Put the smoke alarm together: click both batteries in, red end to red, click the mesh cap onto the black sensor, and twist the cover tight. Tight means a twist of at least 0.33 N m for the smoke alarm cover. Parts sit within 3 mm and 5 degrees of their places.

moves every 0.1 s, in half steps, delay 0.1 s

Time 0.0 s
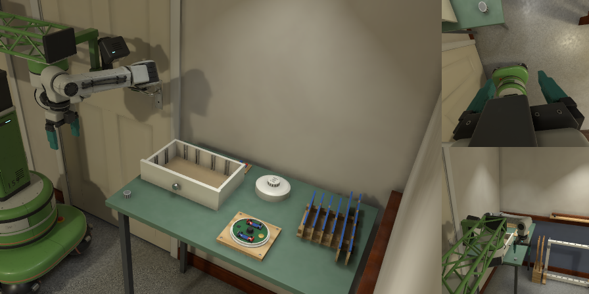C532 R377696563500600500458500409094e439650616

hold
R500496500
R500488500e500488500
R500476500e500476500
R500466500e500466500
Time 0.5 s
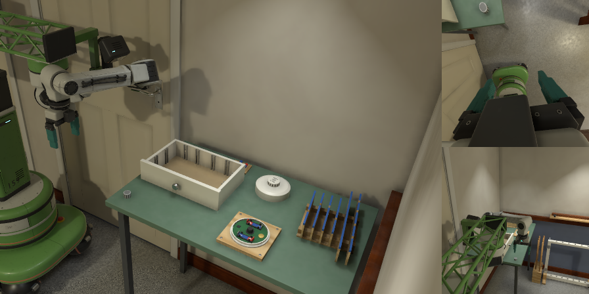C532 R377695563500600500458500409094e439649616

R500458500e500460500
R498448500e498452500
R498448500e498454500
R500458502e500460500
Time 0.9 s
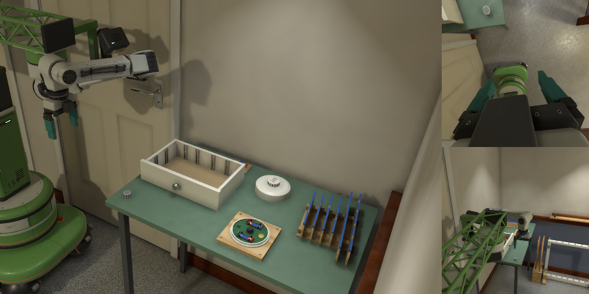C532 R377685563500600500458500409094e439640616

R500458500e500460500
R500460500e500460500
R500462500e500462500
R500464500e500462500
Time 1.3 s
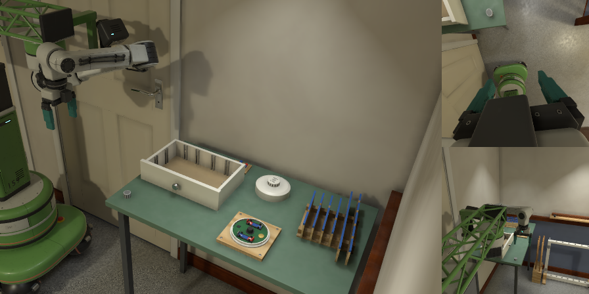C532 R377676563500600500458500409094e439632616

R500460500e500460500
R500456500e500458500
R500460500e500460500
R500462500e500460500
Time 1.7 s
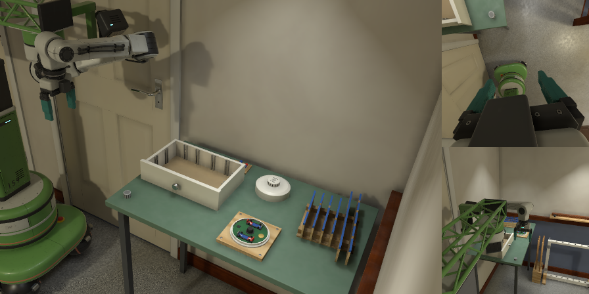C532 R377667563500600500458500409094e439623616

R500460500e500460500
R500458500e500460500
R500458500e500460500
R498460500e500460500
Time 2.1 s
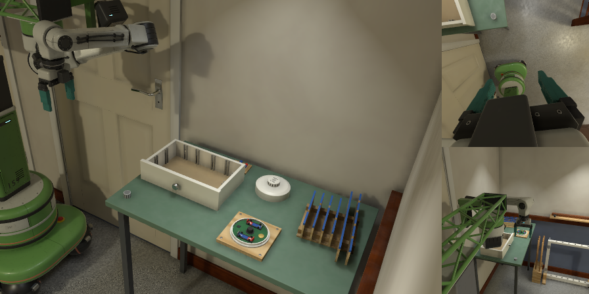C532 R377659563500600500458500409094e439614616

R498462500e500462500
R500466502e500464500
R500466500e502464500
R500472500e502466498
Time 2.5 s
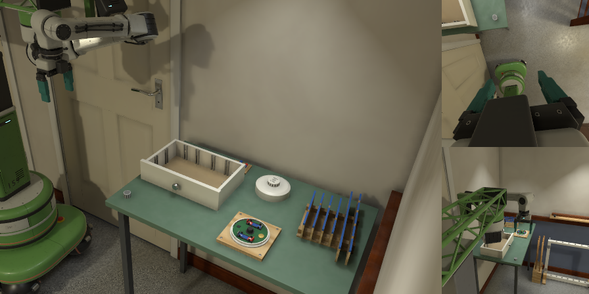C532 R377651563500600500458500409094e439606616

R500482500e502480498
Re500492500
hold
hold
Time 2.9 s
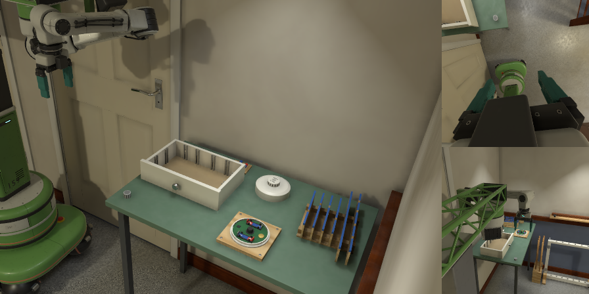C532 R377648563500600500458500409094e439602616

hold
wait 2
B502497502
B504492505
B507486507
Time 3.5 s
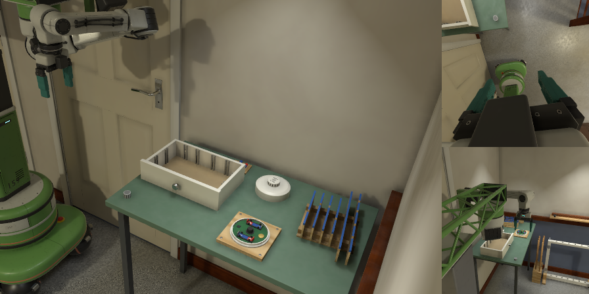C532 R377648562500600500458500409094e439602615

B510482510
B512477513
B515473516
B517468518
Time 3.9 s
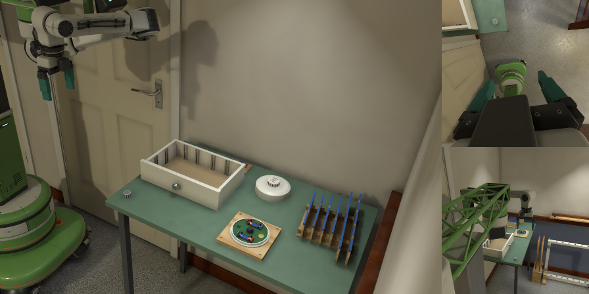C532 R380648557500600500461500408094e441602612

B519464521
B522460523
B524456525
B526453527
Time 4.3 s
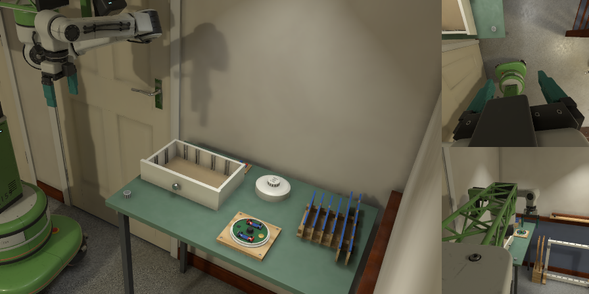C532 R387648546500600500466500406094e444602604

B528450529
B530447531
B531444532
B532442533
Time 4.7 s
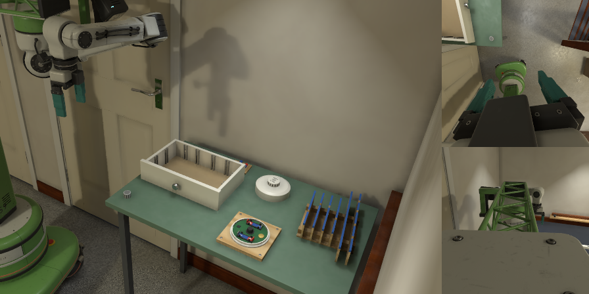C532 R399648531500600500475500403094e450602595

B533440535
B535439536
B535438536
B535437536
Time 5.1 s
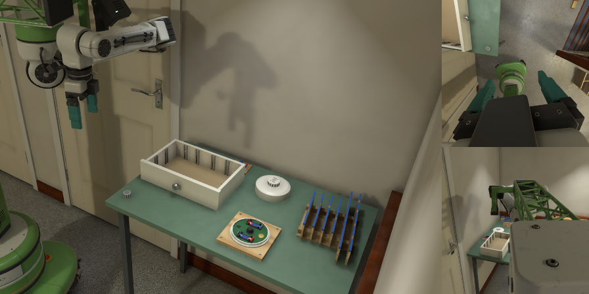C532 R414648515500600500486500401094e458602584

B535436536
B536436536
B536437536
B535439536
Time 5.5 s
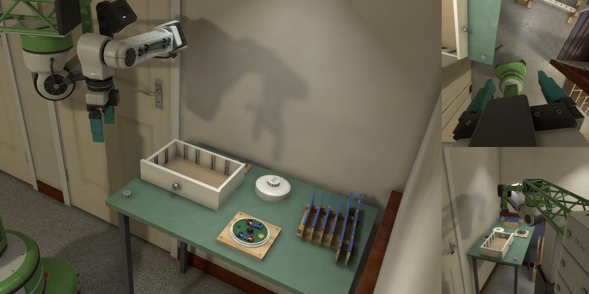C532 R432648499500600500497500400094e468602572

B534440535
B533441534
B532443533
B530445532
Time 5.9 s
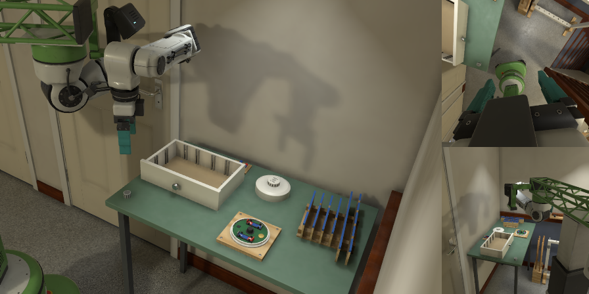C532 R451648486500600500508500400094e479602563

B529448530
B527451528
B525454526
B523457525
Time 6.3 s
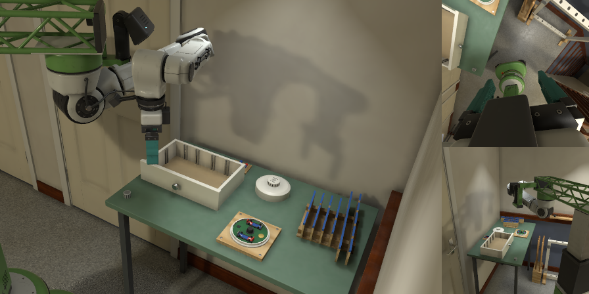C532 R468648477500600500517500401094e489602556

B521461522
B519466520
B516471517
B514475514
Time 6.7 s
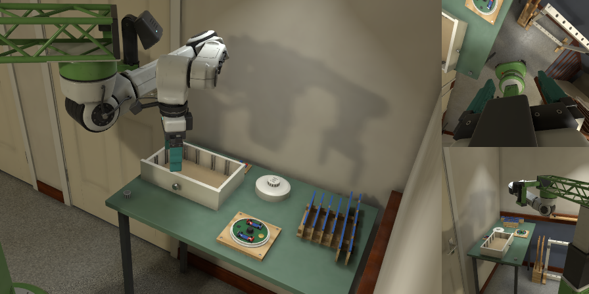C532 R482648471500600500524500403094e497602551

B511479512
B508484510
B506489506
B503494503
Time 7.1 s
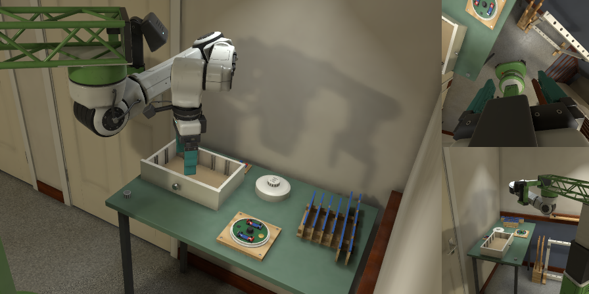C532 R489648468500600500527500404094e501602549

hold
hold
hold
hold
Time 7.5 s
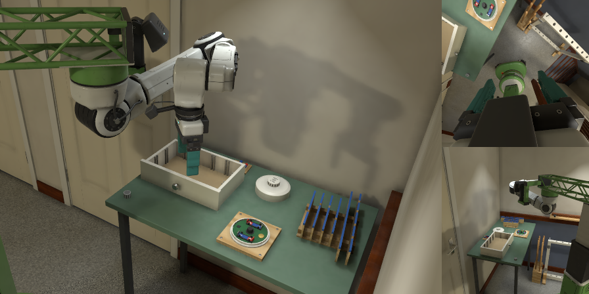C532 R490648468500600500528500404094e502602549

hold
R502502502
R503508509500500500460
R508520524500500500460
R516534541500498500460
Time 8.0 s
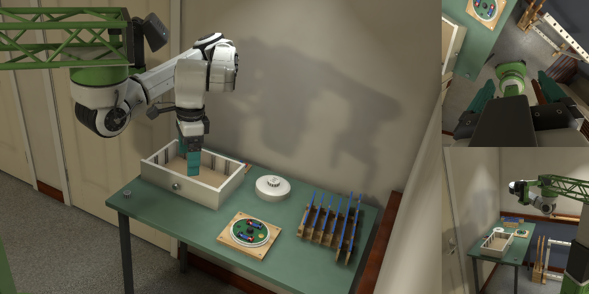C532 R491649469500600500528500404094e501602550

R525548563500494498500
R530558582500490498500
R534560594502486498460e434618573
R500500500500500500460e500500500
